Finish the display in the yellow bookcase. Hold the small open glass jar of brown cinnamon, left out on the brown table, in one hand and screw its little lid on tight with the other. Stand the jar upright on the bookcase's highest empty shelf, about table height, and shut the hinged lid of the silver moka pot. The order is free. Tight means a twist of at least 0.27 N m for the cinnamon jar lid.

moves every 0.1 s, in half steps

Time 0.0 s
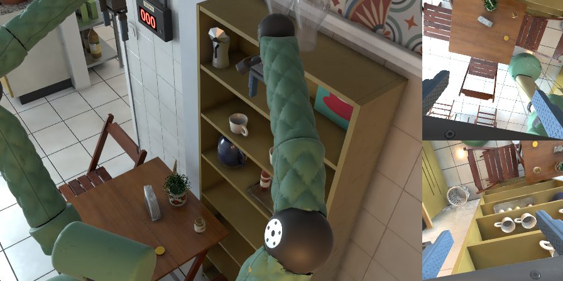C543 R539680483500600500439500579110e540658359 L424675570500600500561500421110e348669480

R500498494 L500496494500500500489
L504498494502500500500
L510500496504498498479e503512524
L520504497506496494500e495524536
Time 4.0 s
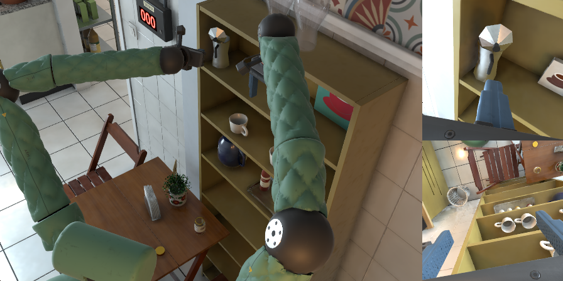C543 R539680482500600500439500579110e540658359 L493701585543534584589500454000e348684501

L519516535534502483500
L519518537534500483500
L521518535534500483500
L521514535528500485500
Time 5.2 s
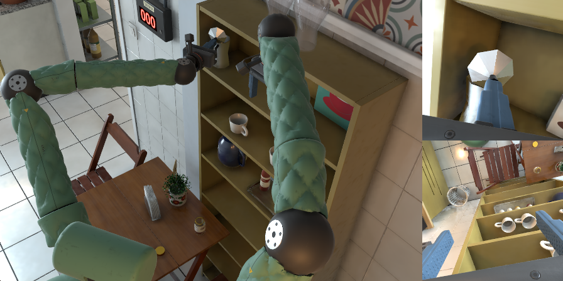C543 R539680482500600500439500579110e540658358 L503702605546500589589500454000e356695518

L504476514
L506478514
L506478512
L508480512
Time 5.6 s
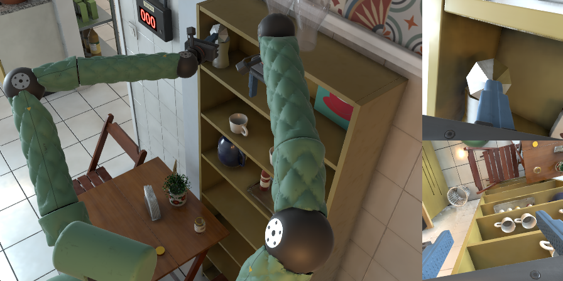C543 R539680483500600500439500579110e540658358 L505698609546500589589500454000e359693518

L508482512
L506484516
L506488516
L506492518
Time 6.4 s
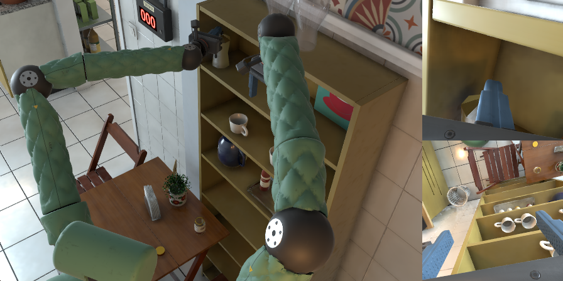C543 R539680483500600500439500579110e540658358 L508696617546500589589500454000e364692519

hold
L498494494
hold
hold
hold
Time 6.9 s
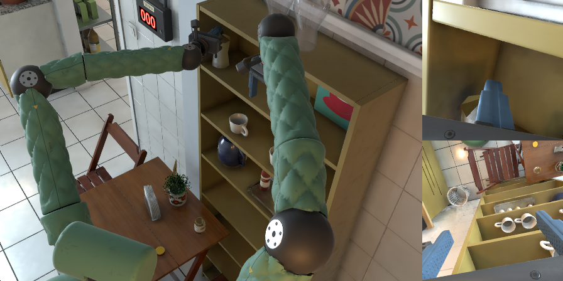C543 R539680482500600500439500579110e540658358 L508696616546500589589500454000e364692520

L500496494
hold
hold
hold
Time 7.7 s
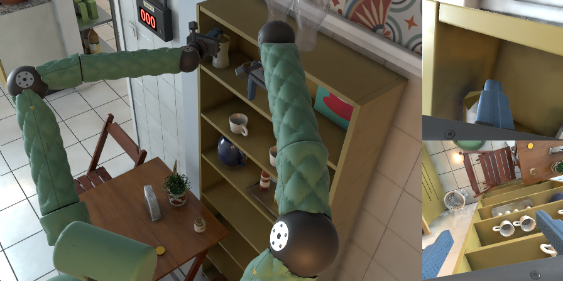C543 R538686484496600502443496582110e542659357 L505695612546500589589500454000e362692518

R480568511506516514500e524516515 L464492441
R476584515508520518500e532520515 L450496431
R472600519509524522500e538524515 L438506426
R473604521509526522500e540528517 L436514424498500502510
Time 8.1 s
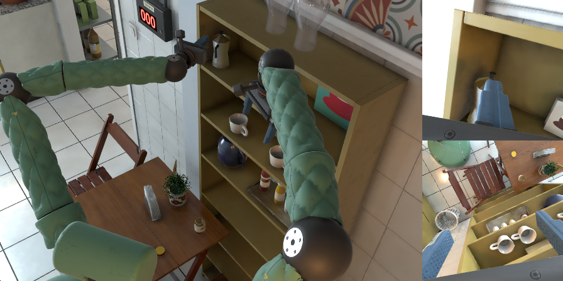C543 R533706488483598509458485589110e547661356 L494697598546500589589500454000e349695514

R471604523511526522500e540530517 L440532434494500502506
R473604523511524524500e541530519 L448550441492500504508
R477606523511526524500e543532521 L457572451488498506500
R477606525511526524500e541532523 L465588459484498506509
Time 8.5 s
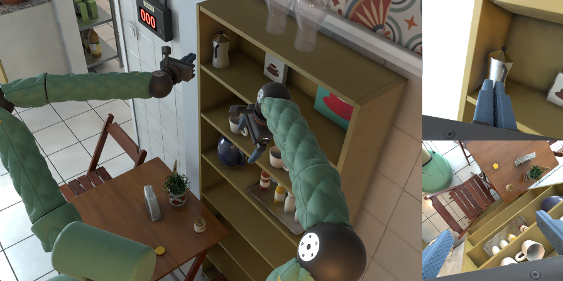C543 R527729494470593520479473594110e555666356 L484709587546508589589500454002e336703511

R475606523511526524500e539534527 L473602467480498509500
R473602523511524524500e537536529 L477608473478496509514
R475606523511526524500e537540535 L477614475476496509500
R475604523511526522500e537542539 L477614475476498509516
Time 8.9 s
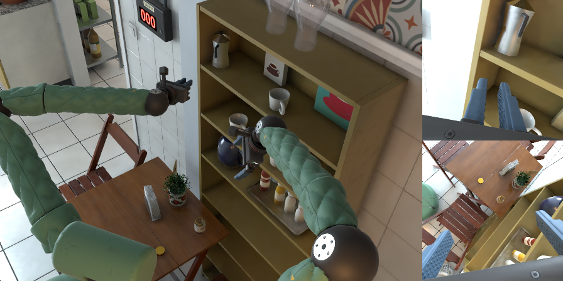C543 R521751500459585533502465594110e562672359 L479733582543524587590498456021e331709512

R473604523511526522500e539546543 L477614473478498511500
R473604523511526522500e539550547 L477614471478498511504
R477604523511526524500e539556551 L477612473478498511500
R477604523511524524500e542562555 L477612473476498509505e505522520
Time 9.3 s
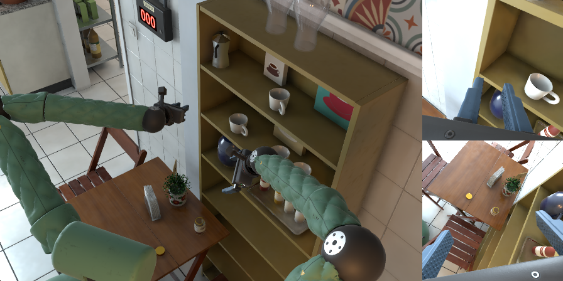C543 R516774505454575547525461588110e570680365 L474758577540541582590497457030e329714514

R477604523511524522500 L479612473476498509500e507524522
R477606523511526522500 L477614473478498511505e509526524
R477602525511526522500 L477612473478498511500e509526524
R477602523511526522500 L477610471478496509505e513530528
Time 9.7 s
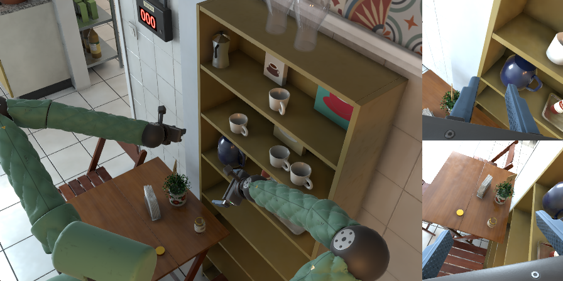C543 R511797511452564560548461579110e578694376 L470783572535556575591497459040e329719516

R477600523511524522500 L477610471478496509500e515530530
R479602523511526524500 L477610471478498511505e515534532
R479604523511526524500 L477610471478498511500e515540534
R479604523511526522500 L477610471478498509505e515542534
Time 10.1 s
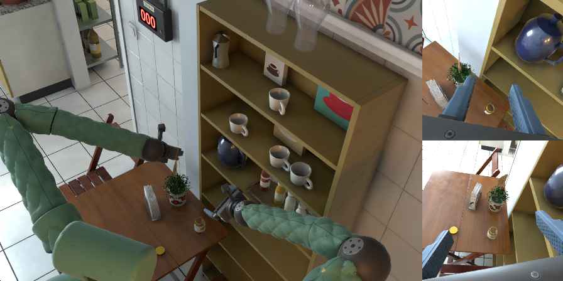C543 R506820517455551573568466565110e589718386 L465808566530570565592497462050e330724521

R479604523511526522500 L477612471476498509500e515550536
R479600523511524522500 L477608471478498509505e515552536
R479600521511524522500 L475608471478498509500e515558536
R481600521511524522500 L477606471478498509505e513564536
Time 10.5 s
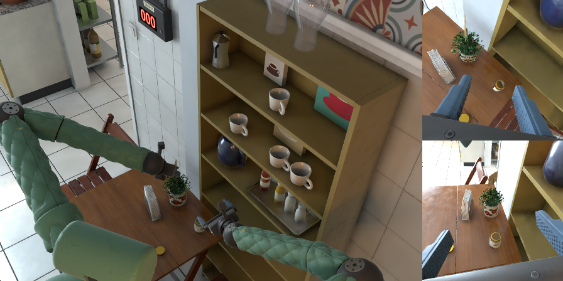C543 R502842523462539584583474549110e597754395 L461832561524581553593496464060e332732526

R481594521511524522500 L479600471480498509500e509570534
R480600519511526522500 L477604471480498509505e511580534
R481600521511526522500 L477604471478498509500
R483600520511524522500e468690501 L477604473478498509504
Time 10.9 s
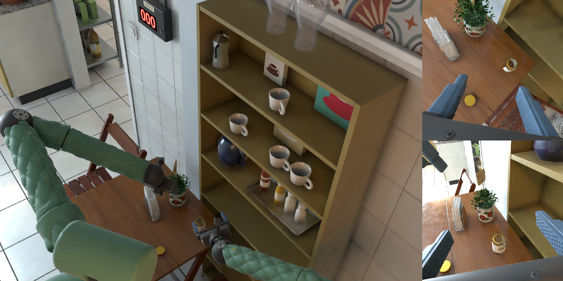C543 R498863528473528592594485532110e597793396 L456855555518590541594497465069e334744532

R483602522509522522500 L475608471478498509500
R485600524509522520500 L475606471480498511505
R485604528508520516500 L477608469478498511500
R487600532506514512500 L477606471478498509505
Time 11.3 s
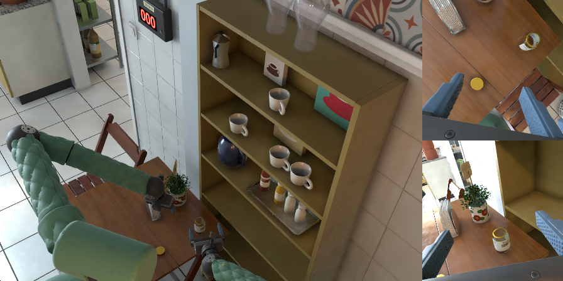C543 R495886534484520597599497517110e587828394 L452879550511596526595498467079e333765535

R489600536504510508500e430610508 L477606471478498509500
R491602540504506506500e426596514 L475608469478498509505
R493596542e426580518 L477606471480498509500
R493586542e431566520 L479598473482498508500
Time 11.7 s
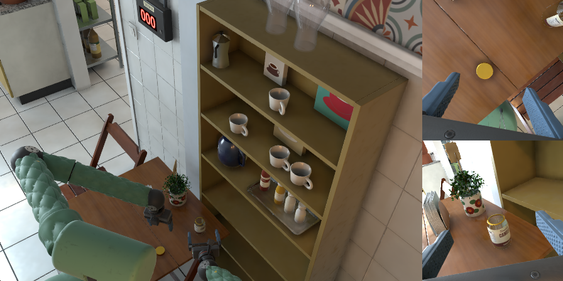C543 R493907544487517598599500513110e573849396 L447903544505599510595499469084e331789533

R495574536 L483584474484498506500
R497562528 L485568478486498506504
R498540518 L490546484490500504500
R498526510 L494530488494500502500
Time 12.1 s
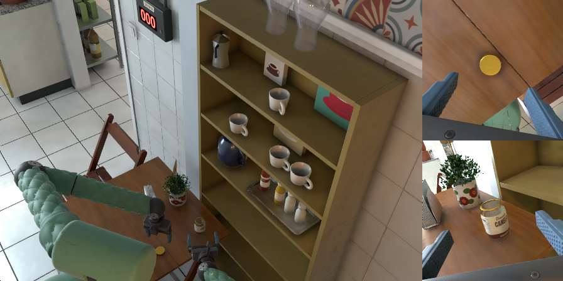C543 R492919549487517598599500513110e562859398 L444916541501600501595499470088e330805530

R500512504 L496514494498500502500
hold
L498496498500500500500
hold
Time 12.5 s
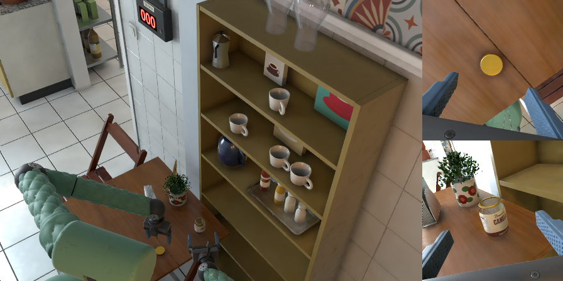C543 R492921550487517598599500513110e561860398 L444918540500600500595500470088e330807529

hold
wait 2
R500492496 L500496498
hold
hold
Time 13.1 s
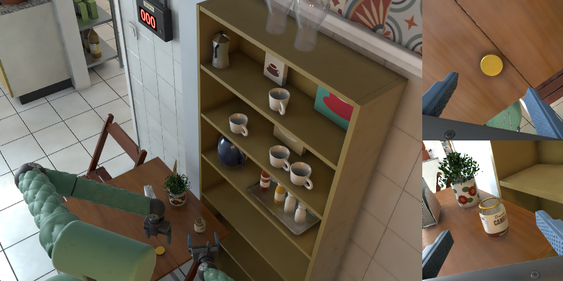C543 R492920550487517598599500513110e561860398 L444918540500600500595500470088e330807529

hold
R498500504 L498504498
R496504510500500500494 L498514498500500500495
R493512522 L498530498
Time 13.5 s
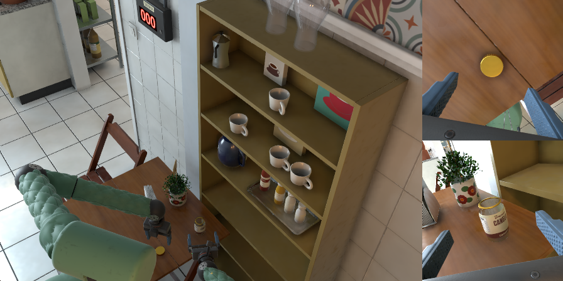C543 R492921552487517598599500513107e560860399 L443921540500600500595500470084e330809529

R491518534500500500487 L498544500500500500490
R489526546 L498556498
R489528552500502500494e431512548 L498558498502500500496
R489528554 L500556496
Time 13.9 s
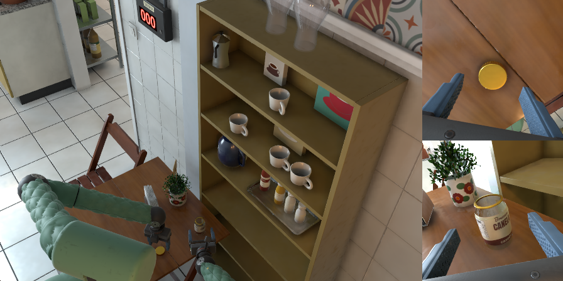C543 R490928563487517598599500513091e550863405 L443933541500600500595500470074e331819526

R489522552500500500495 L500546498
R491516548 L500534498
R493510544 L500526498500498500497
R495506534 L500516496
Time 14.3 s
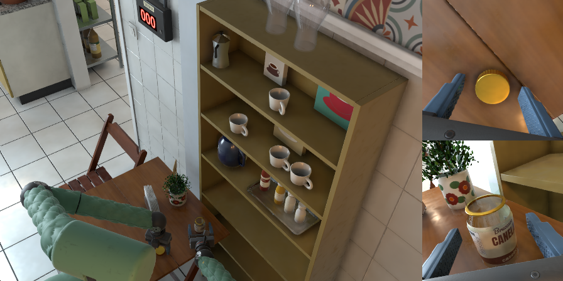C543 R488932573487517598599500513086e537864414 L443940541500600500595500470071e333827523

R497502526500500500497 L500510496
R498500516
R496498508
hold
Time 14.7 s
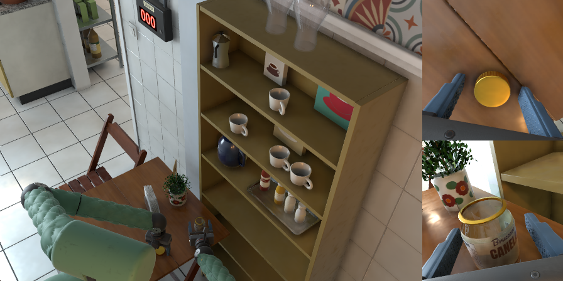C543 R488933578487517598599500514083e532863418 L443942541500600500596500471071e333828523

hold
R498494496
hold
R498494496500500500460 L498496498500500500460
R498494496500500500460 L498496498500500500460
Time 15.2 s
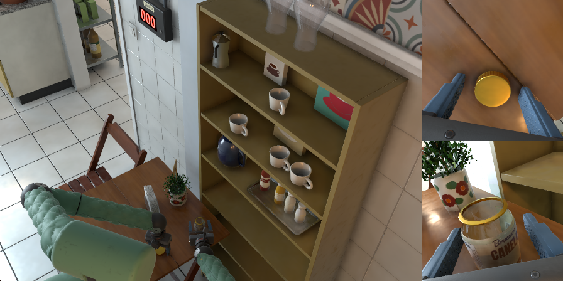C543 R487933578487517598599500513080e531863418 L443942541500600500596500471071e333828523

R498494496500502500460 L500496498502500500460
R500494494500502500460 L500498498502500500460
R498494494500500500490 L500498496500500500490
R500494496500500498490 L500496498500500500490
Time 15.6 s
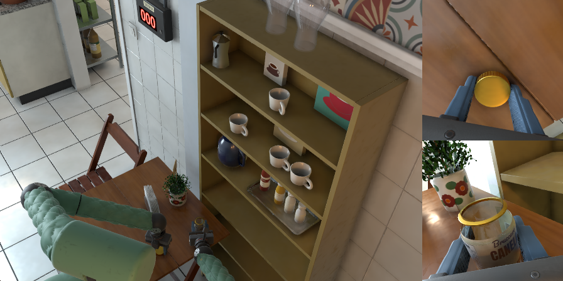C543 R487933578487518598599500513051e531863418 L443942540500600500596500471043e333828523

R498494496500500498490 L500496498500500500490
R500492496 L498492498
R498488496 L498486498
R498480494 L500474498500496500500
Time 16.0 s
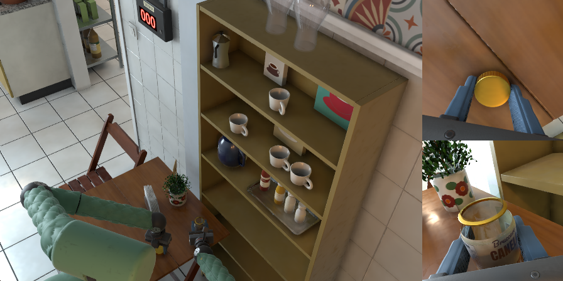C543 R487933578487518598599499513051e532863418 L443941541500600500596500471043e332827523

R498474494 L502460498500490500500
R498468494 L502444498500484500500
R494462492 L504432500500478500500
R494458490 L504424500500472502500
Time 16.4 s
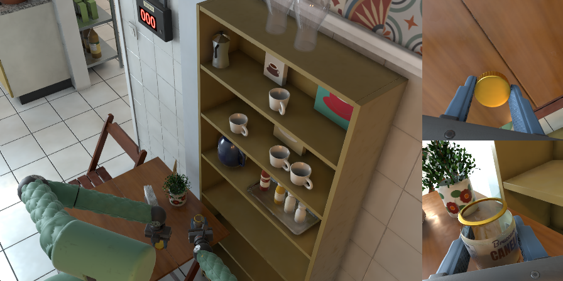C543 R487927577488518598599499513051e535862416 L444929541500600500599500484043e331820525

R492454490e512482508 L504416502500466502500
R492454492e512480512 L504414500500462500500
R492458492e510482510 L506412502500462500500
R492464492e506488508 L506414504500462500500
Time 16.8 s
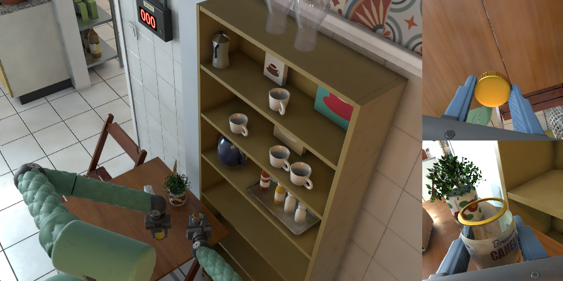C543 R485919576488518598599499513051e541858416 L445911542500600500599500511043e330807529

R494466492e502488508 L510418506500462500500
R496476494e496492508 L518428510500464500500
R496484496e490498508 L528444515500466500500
R498490498e486502508 L541460525500468500500
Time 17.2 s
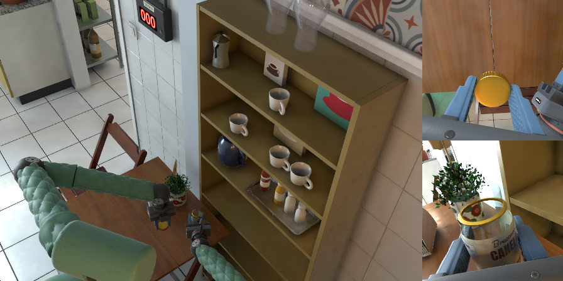C543 R484915575488518598599499513051e544856417 L450897545500600500593500538043e331801531

Re486502508 L551474535500472500500
L563486542500472500500
L571496544502474500500
L577500546502474500500
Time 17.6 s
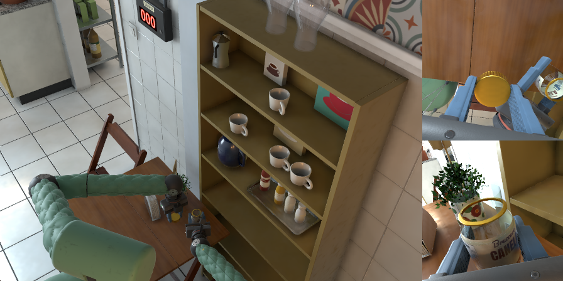C543 R484915576488518598599499513051e544856417 L464896555500600499583501556043e339823530

L575500548502476500500
L571500546502476500500
L567500542502476500500
R498494496 L557500536502480500500
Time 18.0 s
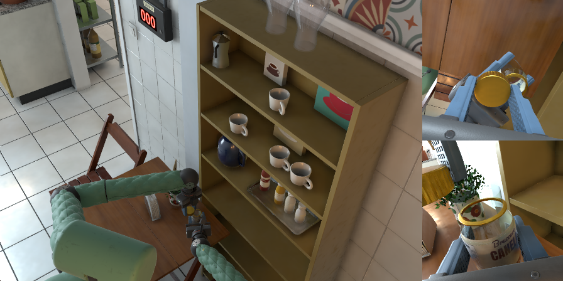C543 R485915575488518598599499513051e544856417 L479896565500600499572501569043e356840530

L545498529502486500500
L531498519502490500500
R498494496 L518498510502494500500
L508496504
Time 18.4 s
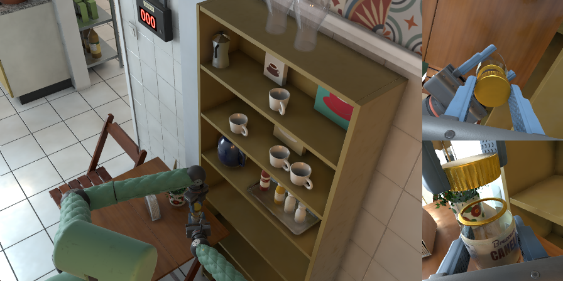C543 R484915575488518598599499513051e544856417 L485897569499600500568500574043e364845531

L500496498500498500500
hold
hold
L500498498
L500502496
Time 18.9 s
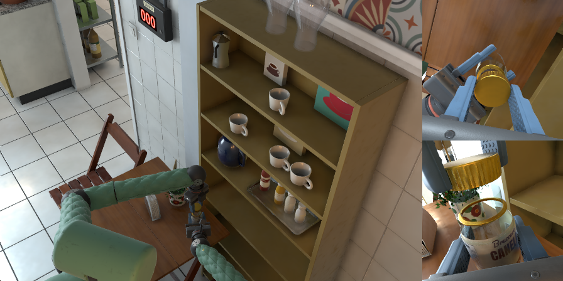C543 R484915575488518598599499513051e544856417 L485897569499600500567501574043e365846531

L500504494
L500506494
L498506494
L498506496
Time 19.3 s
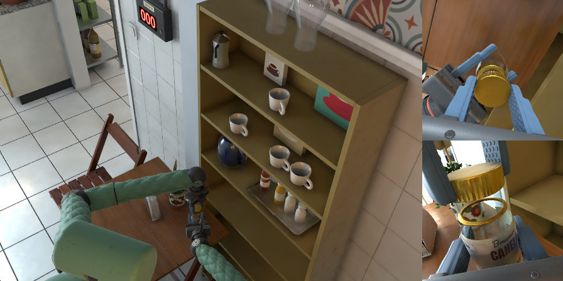C543 R484915575487518598599499513051e544856417 L485899568499600500567501574043e365846530

L500506498
L500508498
L500508498
L500506496
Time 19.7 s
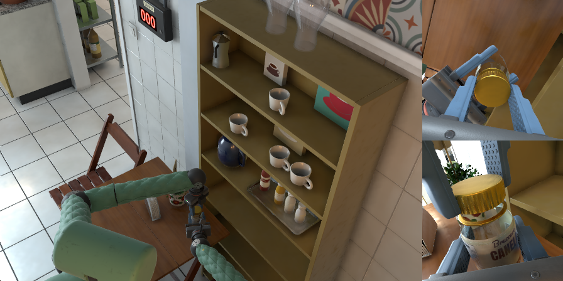C543 R484915575488518598599499513051e544856417 L485901568499600500567501574043e365847530

L500506496
L498508496
R500494496 L500494496
hold
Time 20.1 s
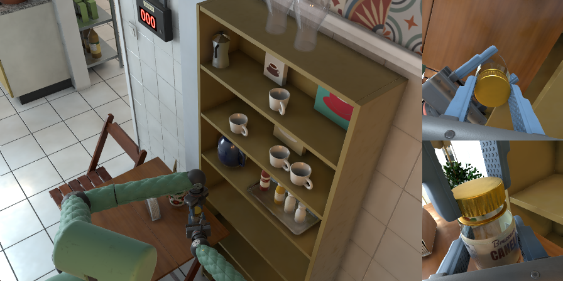C543 R484915575487518598599500513051e544856417 L485902568500600500567501574043e365847529

hold
L500496498
hold
hold
R498494496 L498498498500514500500
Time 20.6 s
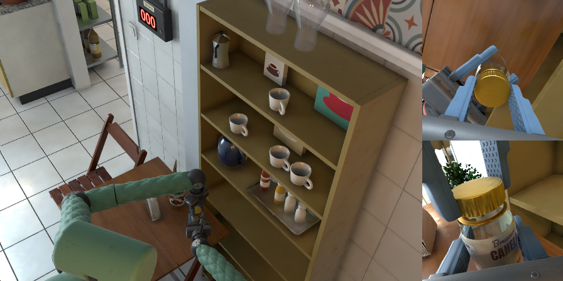C543 R485915575488518598599500513051e544856417 L485902568500600500568501574043e365848529

L498498498500532500500
L498498498500556500500
L500498496500578500500
L500498496500596500500
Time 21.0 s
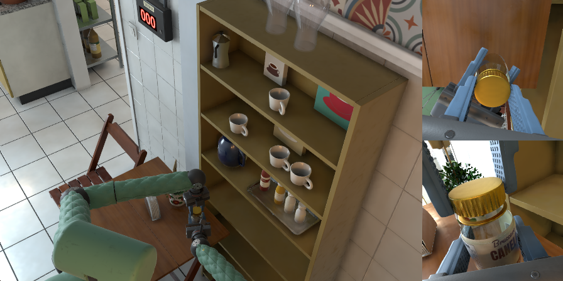C543 R484916575488518598599500513051e544856417 L485902568500600500594500534043e364844532

L500498496500606500500
L500498498500610500500
L498500496500612500500
L498498498500614500500
